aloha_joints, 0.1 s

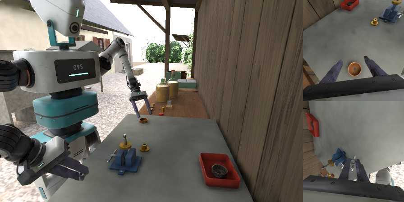R joints 53 82 -73 121 -71 48 -117, 367 -210 87, 12 63 -76, -61 -57 -56, 22. L joints 31 125 -94 134 -139 -8 24, 249 406 66, 55 -27 -79, -44 -90 0, 88. Torso joints 374. Base. Camera 793 -497 473, -46 84 -28, 88 48 0
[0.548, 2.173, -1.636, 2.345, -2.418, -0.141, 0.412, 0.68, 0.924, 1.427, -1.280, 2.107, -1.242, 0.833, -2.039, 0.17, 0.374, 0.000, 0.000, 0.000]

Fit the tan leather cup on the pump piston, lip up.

[0.512, 2.225, -1.718, 2.326, -2.445, -0.234, 0.366, 0.68, 0.924, 1.427, -1.280, 2.107, -1.243, 0.834, -2.039, 0.00, 0.375, 0.000, 0.000, 0.000]
